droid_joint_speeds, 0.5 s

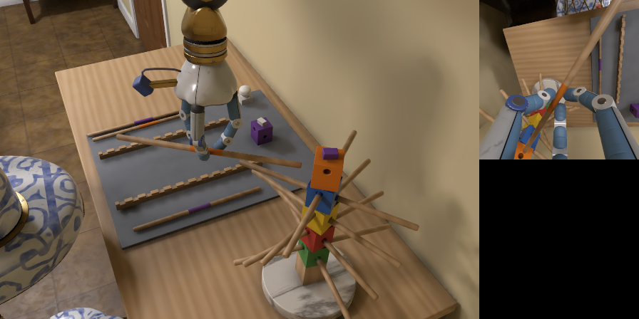R joints 10 12 -8 97 -7 74 -68, 446 -149 316, -8 -12 -99, 60 79 -14, 14, tips 0 -14 148, 13 8 146, -13 10 147. Torso joints 573. Base. Camera 284 -680 807, 28 67 -68, 92 -38 0

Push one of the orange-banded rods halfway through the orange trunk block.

[0.02, 0.09, -0.01, -0.11, 0.01, 0.00, 0.00, 0.93, 0.000, 0.000, 0.000, 0.000, 0.000, 0.000, 0.000, 0.000, 0.000, 0.000, 0.000, 0.000, 0.000]
